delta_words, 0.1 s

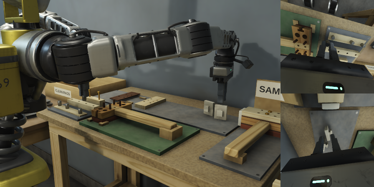R 292 272 948, 0 100 0, -49 0 -87, 25. L -216 260 997, 0 100 1, -75 -1 67, 14. Base. Camera 1220, 0 26 97, 100 1 0

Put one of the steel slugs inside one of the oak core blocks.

R right 0 L right 42 up 14 near 33 tipaway 0 close 14 B500500500
